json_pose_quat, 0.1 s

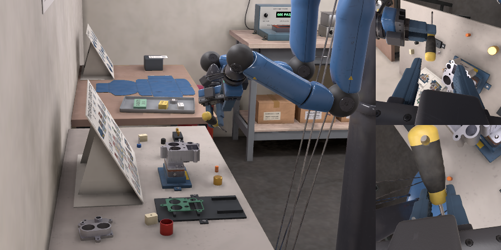R 378 -117 161, 0 56 -83, 85 -44 -30, 25. L 379 38 284, 1 -70 -72, -1 72 -70, 50. Base. Camera 749 1764 746, -14 -94 -30, -99 14 2
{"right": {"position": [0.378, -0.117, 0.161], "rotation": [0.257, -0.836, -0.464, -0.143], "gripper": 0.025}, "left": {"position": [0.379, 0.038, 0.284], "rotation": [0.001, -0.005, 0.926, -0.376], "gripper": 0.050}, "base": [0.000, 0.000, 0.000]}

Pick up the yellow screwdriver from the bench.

{"right": {"position": [0.378, -0.083, 0.179], "rotation": [0.259, -0.733, -0.593, -0.209], "gripper": 0.000}, "left": {"position": [0.379, 0.035, 0.285], "rotation": [0.000, 0.000, 0.926, -0.379]}}
